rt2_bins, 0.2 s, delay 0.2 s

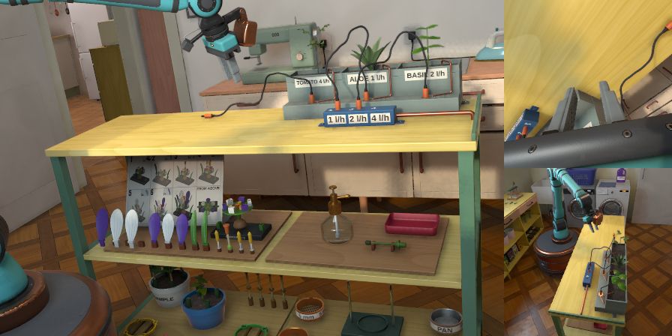R 351 -667 917, 27 -18 -95, 83 54 13, 32. Camera -1193 -822 1154, 95 9 -31, 4 -99 -14

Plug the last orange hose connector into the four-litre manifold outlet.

0 155 142 116 157 138 99 181
